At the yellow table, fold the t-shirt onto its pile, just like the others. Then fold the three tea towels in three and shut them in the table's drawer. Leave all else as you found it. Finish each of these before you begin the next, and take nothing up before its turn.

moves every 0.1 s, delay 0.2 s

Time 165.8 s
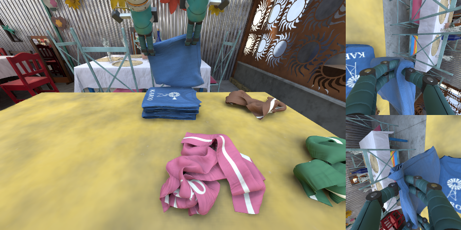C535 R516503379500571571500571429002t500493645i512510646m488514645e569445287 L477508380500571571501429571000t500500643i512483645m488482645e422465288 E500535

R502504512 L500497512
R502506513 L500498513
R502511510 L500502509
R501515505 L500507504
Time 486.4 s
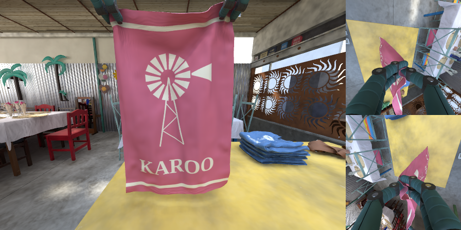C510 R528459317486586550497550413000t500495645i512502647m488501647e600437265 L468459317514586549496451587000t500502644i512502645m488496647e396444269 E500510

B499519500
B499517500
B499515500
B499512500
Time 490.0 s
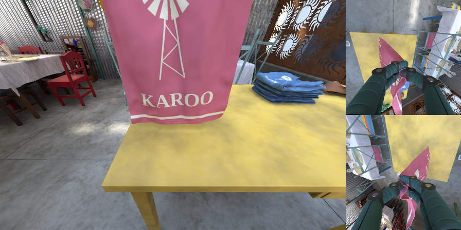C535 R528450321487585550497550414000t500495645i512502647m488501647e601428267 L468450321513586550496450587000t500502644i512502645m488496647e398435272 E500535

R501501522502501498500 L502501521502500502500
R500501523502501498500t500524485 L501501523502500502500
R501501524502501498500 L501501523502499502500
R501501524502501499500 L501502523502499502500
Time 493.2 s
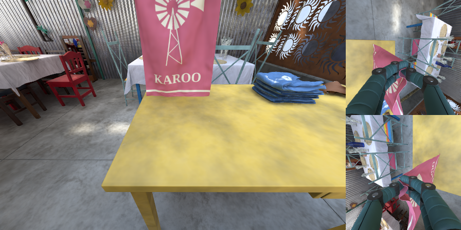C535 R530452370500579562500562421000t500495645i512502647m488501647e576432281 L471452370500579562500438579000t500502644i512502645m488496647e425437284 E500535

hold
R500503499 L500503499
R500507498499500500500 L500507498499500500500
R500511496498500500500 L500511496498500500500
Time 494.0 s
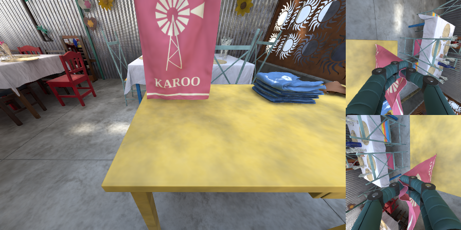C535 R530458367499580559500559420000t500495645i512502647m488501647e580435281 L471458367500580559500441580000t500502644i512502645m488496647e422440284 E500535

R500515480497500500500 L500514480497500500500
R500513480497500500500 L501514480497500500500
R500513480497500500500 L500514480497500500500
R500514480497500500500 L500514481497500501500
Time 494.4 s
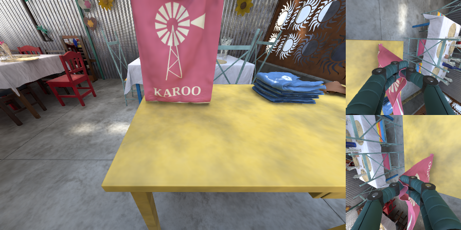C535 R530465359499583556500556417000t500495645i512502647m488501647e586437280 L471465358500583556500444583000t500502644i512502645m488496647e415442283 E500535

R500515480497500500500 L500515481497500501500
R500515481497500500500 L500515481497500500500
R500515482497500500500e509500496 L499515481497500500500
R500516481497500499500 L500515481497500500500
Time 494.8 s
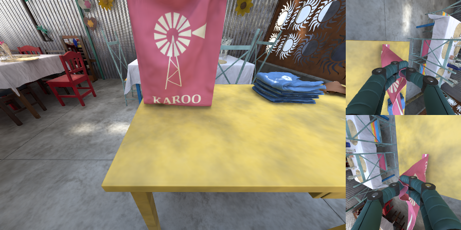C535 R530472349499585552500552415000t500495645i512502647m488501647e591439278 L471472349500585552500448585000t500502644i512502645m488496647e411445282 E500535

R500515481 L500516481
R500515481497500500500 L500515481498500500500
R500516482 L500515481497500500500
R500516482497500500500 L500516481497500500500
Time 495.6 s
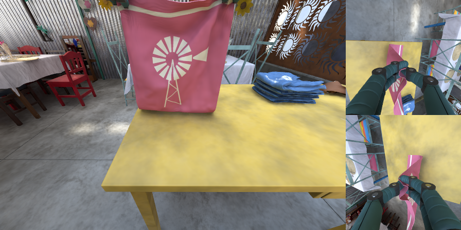C535 R530486332500589546500546411000t500495645i512502647m488501647e598442276 L471486332500589546500454589000t500502644i512502645m488496647e403451280 E500535

R500517482497500500500 L500517482497500500500
R500516482497500500500 L500517482497500500500
R500517483496500500500 L500517482496500501500
R500517483496500500500 L500516483496500501500
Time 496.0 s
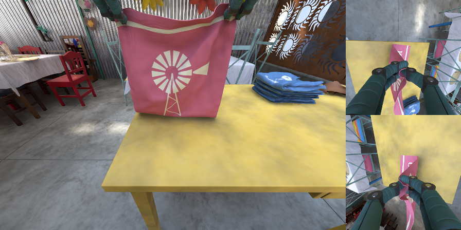C535 R530493324500591542500542409000t500495645i512502647m488501647e601444275 L471493324500591542500458591000t500502644i512502645m488496647e401453279 E500535

R500517483497500500500 L500517483497500500500
R500517483497500500500 L500517482497500500500
R500517483497500500500 L500517482497500500500
R501517482497500500500 L500517483497500500500
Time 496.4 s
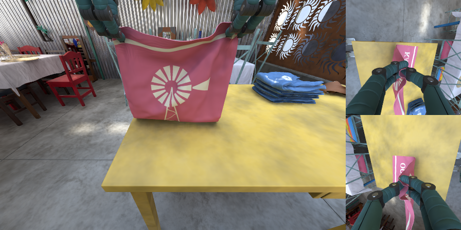C535 R530501317500592538500538408000t500495645i512502647m488501647e602447274 L471501316499592538500462592000t500502644i512502645m488496647e399456278 E500535

R501517482497500500500 L500517483497500500500
R500517483497500500500 L500517482496500500500
R500517483496500500500 L500517482496500500500
R500517482496500500500 L500517483496500500500
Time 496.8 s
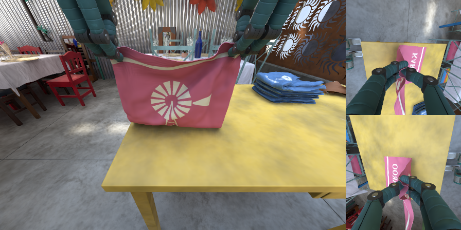C535 R530508309499594534500534406000t500495645i512502647m488501647e604450274 L471508309500594534500466594000t500502644i512502645m488496647e398460278 E500535

R500517482496500500500 L500517483497500500500
R500517483497500500500e500504501 L500517482497500500500
R500518483497500500500e500504501 L500517482496500500500
R500517483496500500500e500507501 L500517483496500500500
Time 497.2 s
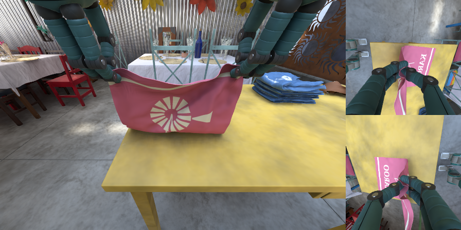C535 R530516301500596530500530404000t500495645i512502647m488501647e604453274 L471516301500596529500471596000t500502644i512502645m488496647e397464278 E500535

R500516483496500500500 L500516483497500500500
R500517483496500500500 L500517483497500500500
R500517483497500500500 L500517483496500500500
R500515486497500500500 L500515485497500500500
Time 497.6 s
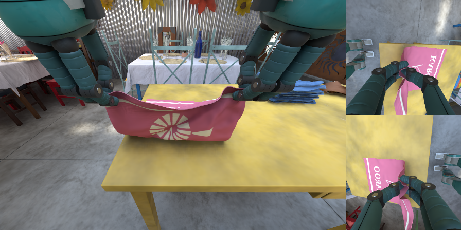C535 R530523294499597524500524403000t500495645i512501647m488501647e605456275 L471523293500597524500476597000t500502644i512502645m488496647e397468278 E500535

R500512488 L500512488498500500500
R500508491498500500500 L500508492498500500500
R500506494 L500506494
R500504497 L500503496499500500500
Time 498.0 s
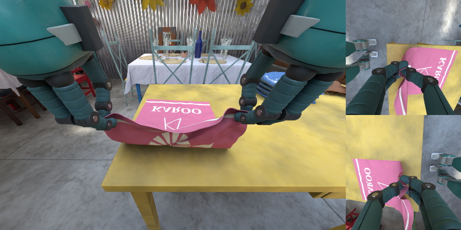C535 R530528289499598521500521402000t500495645i512501647m488501647e605460275 L471528289500598521500479598000t500502644i512502645m488496647e397471277 E500535

hold
hold
hold
hold
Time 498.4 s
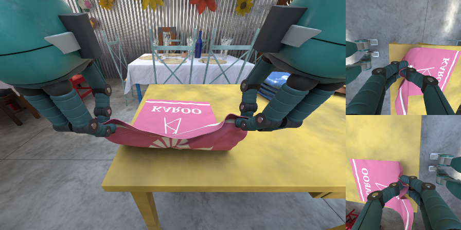C535 R530529288499598521500521402000t500495645i512501647m488501647e605460275 L471528288500598521500479598000t500502644i512502645m488496647e397472277 E500535

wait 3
B501501499
B503502498
B504502497
B505502496
B506503495
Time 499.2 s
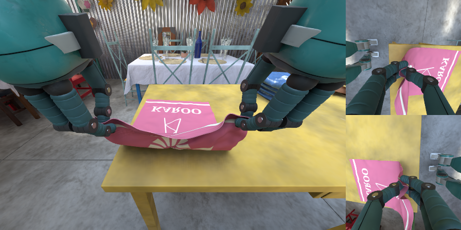C535 R530528288499598521500521402000t500495645i512501647m488501647e605460275 L471528288500598521500479598000t500502644i512502645m488496647e397472277 E500535

B508503494
B508504494
R500500500 B509504494
B509504493
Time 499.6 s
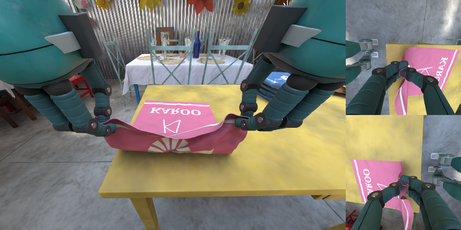C535 R530528288499598521500521402000t500495645i512501647m488501646e605460276 L471528288500598521500479598000t500502644i512502645m488496647e396472278 E500535

B509504493
B509505493
B509505493
B509504493
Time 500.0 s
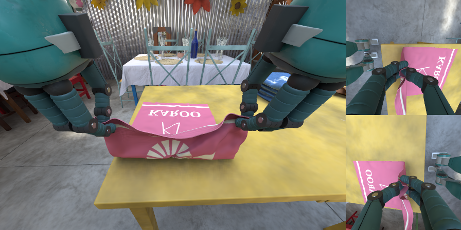C535 R530528288499598521500521402000t500495645i512502647m488500646e605460275 L471528288499598521500479598000t500502644i512502645m488496647e396472277 E500535

B508503494
L501500500 B507503494
B506503495
B506503496
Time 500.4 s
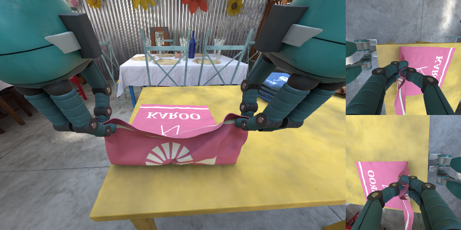C535 R531528288499598521500521402000t500495645i512502647m488500646e605460275 L471528288500598521500479598000t500502644i512502645m488496647e397472278 E500535

B504502497
B503501498
hold
hold
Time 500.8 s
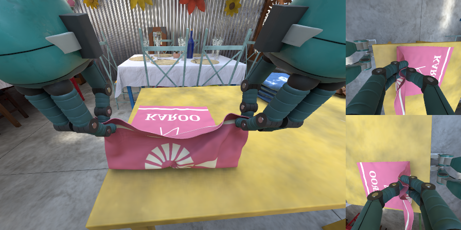C535 R531528288499598521500521402000t500495645i512502647m488500646e605460275 L471528288500598521500479598000t500502644i512502645m488496647e397472277 E500535

hold
hold
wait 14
R500500502498500500500 L500501502498500500500
R500501504495500500500 L499501505495500500500
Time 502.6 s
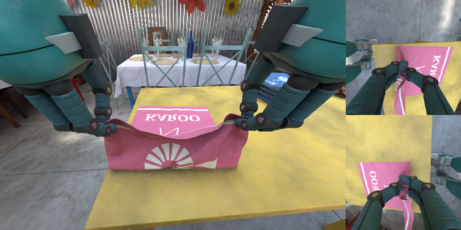C535 R531528288499598521500521402000t500495645i512502647m488500646e605460275 L471528288500598521500479598000t500502644i512502645m488496647e397472277 E500535

R500502506493500500500 L498502508493501500500
R500503508491500500500 L498503510490501500500
R499504511488501500500 L497504513487500500500
R499505513485501500500m500481489 L497505515486500500500
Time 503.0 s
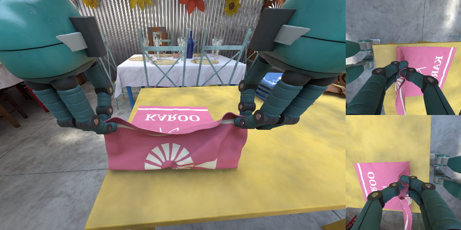C535 R531529290500599511500511401000t500495645i512501647m488500646e604461276 L470529291500599510500490599000t500502644i512502645m488496647e396472277 E500535

R500506514484500500500 L497506516485501499500
R500507514485500500500 L497507516485501499500
R500507514487501500500 L497507515487501500500
R500507513489500500500 L498507515489500501500
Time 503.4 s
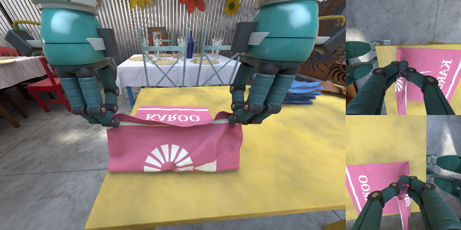C535 R531531295500600491500491400000t500495645i512501647m488500646e600464278 L469531296500600491501509600000t500502644i512502645m488496647e399474278 E500535

R500508513490500500500 L499508516491500501500
R500509514492500500500 L500509516492500500500
R500509514493500500500 L500509515492500500500
R500509513492500500500 L501509515493500500500
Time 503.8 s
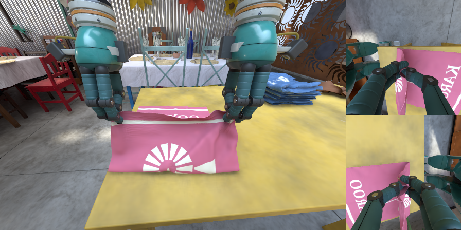C535 R530535301500596473499473404000t500495645i512501647m488500646e595468281 L468535304500596473501527596000t500502644i512502645m488496647e404477281 E500535

R500510513493500500500 L501510514493500500500
R500511513493500500500 L500511514494500500500
R500512513494500500500 L500512513495500501500
R501513512495500500500 L500512512495500501500
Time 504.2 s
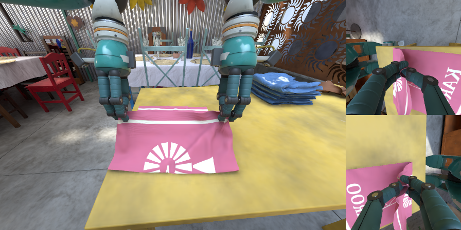C535 R530539306499593463499463407000t500495645i512501647m488500646e589472284 L468539309500593463501537593000t500502644i512502645m488496647e412480284 E500535

R501513512496500500500 L501512511495500500500
R500513511496500499500 L501513511496500500500
R500514511497500499500 L500514510497500500500
R500515510497500500500 L500514509497500500500
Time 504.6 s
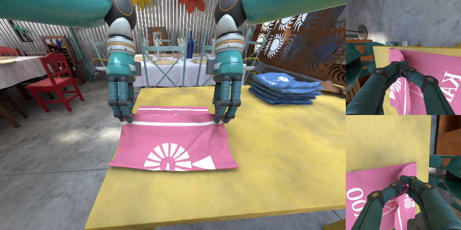C535 R531545312500589455499455411000t500495645i512501646m488500646e582477286 L469545315500590456501544590000t500502644i512502644m488496647e420483285 E500535

R500515508497500500500 L500515509497500500500
R500515507498500500500 L500515508498500500500
R500513506499500500500 L500513506499500500500
R500511505499500500500 L500510504499500500500
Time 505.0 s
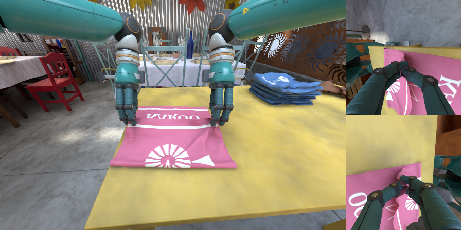C535 R531550315500587451499451413000t500495645i512501646m488500646e575481287 L469550318500588452501548588000t500502644i512502645m488496647e427486286 E500535

R500508504499500500500 L500508503
R500506503 L500506503
L500503502
hold
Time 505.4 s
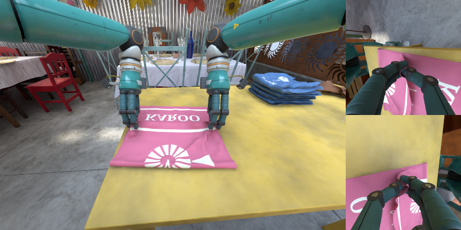C535 R531555317499587450499450413000t500495645i512501646m488500646e571484287 L469555320500587451501549587000t500502644i512502645m488496647e431488286 E500535

hold
L500500500499500500500
L500500500
hold
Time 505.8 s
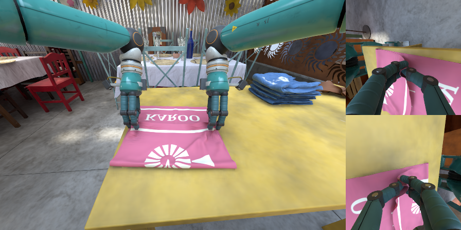C535 R531555317499587450499450413000t500495645i512501646m488500646e571484287 L469555320500587450501550587000t500502644i512502645m488496647e432488286 E500535

hold
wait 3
R500501499 L500501501
hold
R501502499 L500502502
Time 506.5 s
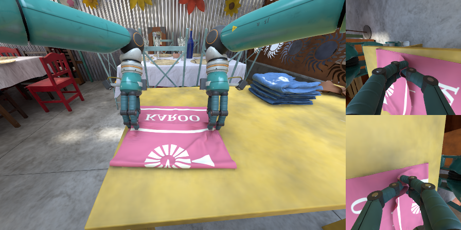C535 R530555317499587450499450413000t500495645i512501646m488500646e571484287 L469555320500587450501550587000t500502644i512502645m488496647e432488286 E500535

R501502499 L500502503
R500503499 L500503502
R500503499 L500502502
L500502502
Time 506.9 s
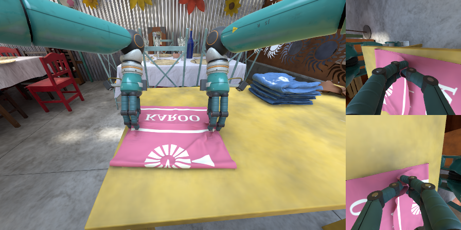C535 R531556317499587450499450413000t500495645i512501646m488500646e572484287 L469556321500587450501550587000t500502644i512502645m488496647e434489286 E500535

R500501499 L500501502
hold
hold
L500501500
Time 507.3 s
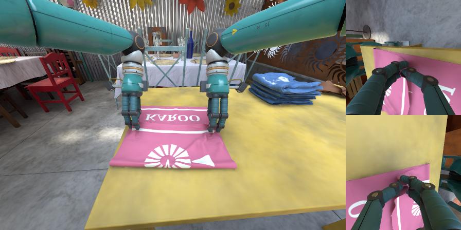C535 R531557316499587450499450413000t500495645i512501646m488500646e572484287 L469557322500587450501550587000t500502644i512502645m488496647e435489287 E500535

hold
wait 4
Ri500480489
Rt500515490i500489493m500490493 L500499500501500500500t500487491i500506495m500513492
R500500501501500500500t500498497i500505498m500506498 L500499501502500500500t500504498i500491500m500497497
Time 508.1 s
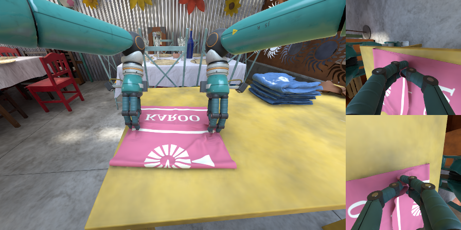C535 R531557316499587450499450413000t500495645i512501646m488500646e572484287 L469557322500587450501550587000t500502644i512502644m488496647e436489287 E500535

R500500501502500500500t500486500i500517500m500518500 L499500501502500500500t500516501i500482502m500488499
R500500501503500500500t500484502i500516501m500520502 L499500501502500500500t500519502m500485500
R500499501503500500500t500485502i500516501m500518502 L500500501503500500500t500521504i500476505m500486501
R500499501503500500500t500494501i500507501m500507501 L500499501503500500500t500509502i500487502m500493501
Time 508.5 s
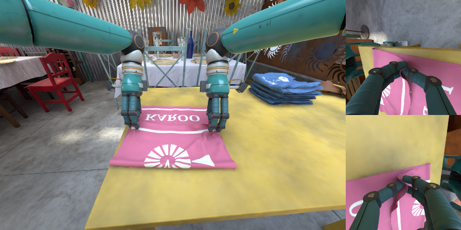C535 R531557317499588453499453412011t500485645i512513646m488513646e573484287 L468557322500588453501547588008t500513644i512491645m488487646e433489286 E500535

Rt500499500i500502500m500501500 L500499501502500500500t500501501i500495501m500498501
R500500501501500500500 Lt500498500m500501500
R500500501501500500500 L500500500501500500500i500502500
Rt500501500m500499500
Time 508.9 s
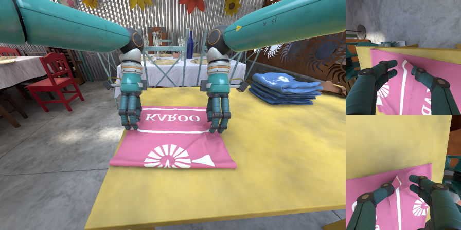C535 R531557317499590456499456410023t500479645i512519646m488520647e575483286 L468557323500590456501544590024t500521646i512480647m488480647e431488286 E500535

L500500500
hold
hold
R499500501502500500500t500496500i500504500m500504500 L500500502502500500500t500503500i500496500m500496500
R499500503505500500500 L500500503505500500500
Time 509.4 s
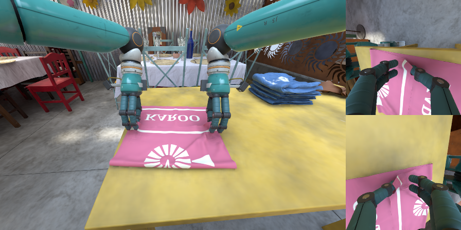C535 R531557317499590456499456410022t500480645i512519646m488519647e575483286 L468557323500590456501544590023t500521646i512481647m488481646e430488286 E500535

R500500506508500500500 L500500505507500500500t500503500m500497500e488494500
R500500507510500500500 L500500506509500500500e486493500
R499500509511500500500 L501500508512500500500
R499500511512500500500 L501501509513500500500
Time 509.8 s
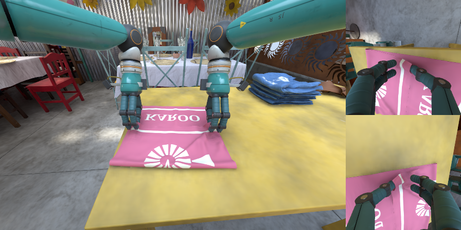C535 R530557320499594466499466406030t500476645i512523646m488523647e578481286 L469556325500594465501535594030t500524646i512477647m488477647e426486286 E500535

R500501512513501500500 L500501510512500499500
R500501513512501500500 L500501510512500499500
R500500513512500499500 L501501510512500500500
R500500512511500499500 L501502511511500500500
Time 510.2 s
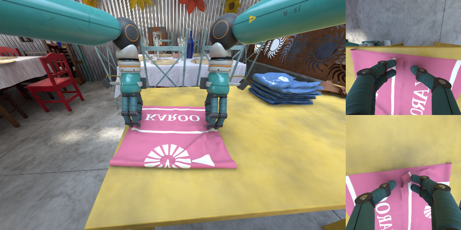C535 R530557326500599486499486401030t500476645i512523646m488523647e582479285 L469557330500599486501514599030t500524646i512477647m488477647e419485285 E500535

R501500512508500500500 L501500511508500500500
R501499513505500500500 L500499511505500500500
R500497514503500500500 L500497511503500500500
R499496513502500500500 L501496511502500500500
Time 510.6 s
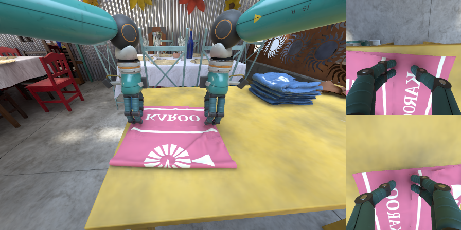C535 R531557331500600496499496400030t500476645i512523646m488523647e583478285 L469557335500600496501504600030t500524646i512477647m488477647e418484285 E500535

R500496512502500500500 L501495511502500500500
R500495512502500500500 L501495511502500500500
R500495512502500500500 L501495511502500500500
R499494512 L501494512
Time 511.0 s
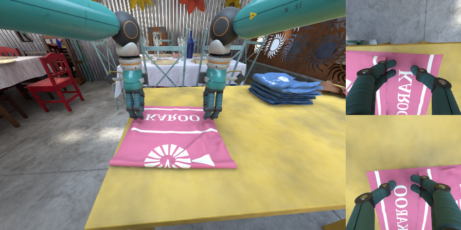C535 R530555337500600499499499400030t500476645i512523646m488523647e581477286 L469555340500600499501501600030t500524646i512477647m488477647e420483286 E500535

R499494512 L500494512
R500493512 L500493511
R500493511 L501492510
R500492510 L501492511
